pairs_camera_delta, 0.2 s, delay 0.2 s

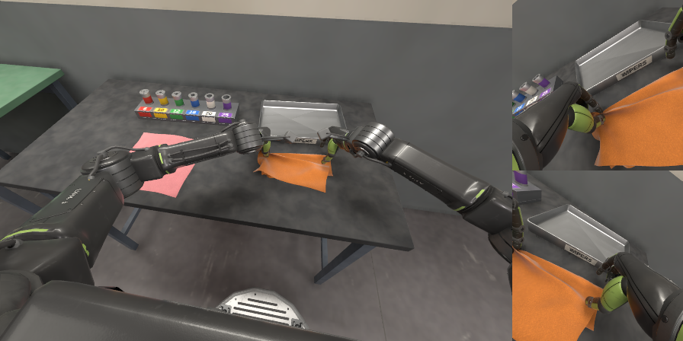R 223 -61 674, -16 50 85, 9 -85 52, 33, tips 15 13 124, 15 80 125, 7 44 71, -10 40 66, -21 39 59. L 37 -63 699, 18 53 83, -8 85 -52, 0, tips 15 -38 124, 17 -53 125, 6 -45 64, -10 -43 57, -22 -41 52. Base. Head 10 52. Camera 539, 0 -61 -79

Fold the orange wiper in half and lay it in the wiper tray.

R: position x=+0 y=-2 z=-1 rotation rx=+0.0 ry=-0.1 rz=+0.0 grip=+1 thumb thumb_x=-1 thumb_y=+0 thumb_z=+0 index index_x=+0 index_y=+1 index_z=+0 middle middle_x=+0 middle_y=+0 middle_z=+4 ring ring_x=+0 ring_y=+0 ring_z=+0 little little_x=+0 little_y=+0 little_z=+1 | L: position x=+0 y=+0 z=+0 thumb thumb_x=+1 thumb_y=-6 thumb_z=-2 index index_x=+1 index_y=+5 index_z=-2 middle middle_x=+0 middle_y=+0 middle_z=+0 ring ring_x=+0 ring_y=+0 ring_z=+0 little little_x=+0 little_y=+0 little_z=+0
